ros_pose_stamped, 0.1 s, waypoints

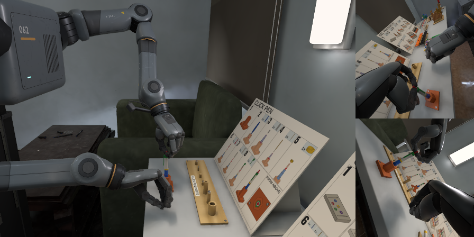R 468 -121 52, 56 -14 -82, 74 52 42, 0, tips 17 41 123, 24 52 124, 6 50 124, -13 51 121. L 475 29 118, -1 -1 -100, -70 71 0, 0, tips 17 -37 106, 25 -53 108, 6 -45 63, -14 -42 57. Base. Camera 503 -678 466, 0 95 -30, 100 1 3
right_pose: {position: {x: 0.4683, y: -0.1211, z: 0.0517}, orientation: {x: 0.481, y: 0.824, z: 0.086, w: 0.289}}
right_gripper: {position: 0.0000}
right_thumb: {thumb_x: 0.0166, thumb_y: 0.0406, thumb_z: 0.1229}
right_index: {index_x: 0.0239, index_y: 0.0518, index_z: 0.1245}
right_middle: {middle_x: 0.0056, middle_y: 0.0502, middle_z: 0.1241}
right_ring: {ring_x: -0.0129, ring_y: 0.0512, ring_z: 0.1212}
left_pose: {position: {x: 0.4753, y: 0.0290, z: 0.1179}, orientation: {x: 0.378, y: -0.926, z: 0.003, w: 0.004}}
left_gripper: {position: 0.0000}
left_thumb: {thumb_x: 0.0167, thumb_y: -0.0370, thumb_z: 0.1061}
left_index: {index_x: 0.0245, index_y: -0.0533, index_z: 0.1081}
left_middle: {middle_x: 0.0056, middle_y: -0.0449, middle_z: 0.0633}
left_ring: {ring_x: -0.0135, ring_y: -0.0424, ring_z: 0.0569}
base: {forward: 0.0000, left: 0.0000, turn_left: 0.000}

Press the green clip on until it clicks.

right_pose: {position: {x: 0.4685, y: -0.1206, z: 0.0519}, orientation: {x: 0.481, y: 0.825, z: 0.084, w: 0.285}}
right_thumb: {thumb_x: 0.0171, thumb_y: 0.0432, thumb_z: 0.1220}
right_index: {index_x: 0.0239, index_y: 0.0488, index_z: 0.1237}
right_middle: {middle_x: 0.0056, middle_y: 0.0493, middle_z: 0.1239}
right_ring: {ring_x: -0.0135, ring_y: 0.0519, ring_z: 0.1212}
left_pose: {position: {x: 0.4750, y: 0.0285, z: 0.1193}, orientation: {x: 0.378, y: -0.926, z: 0.000, w: 0.011}}
left_thumb: {thumb_x: 0.0182, thumb_y: -0.0425, thumb_z: 0.1040}
left_index: {index_x: 0.0245, index_y: -0.0483, index_z: 0.1055}
left_middle: {middle_x: 0.0056, middle_y: -0.0449, middle_z: 0.0632}
left_ring: {ring_x: -0.0133, ring_y: -0.0420, ring_z: 0.0572}
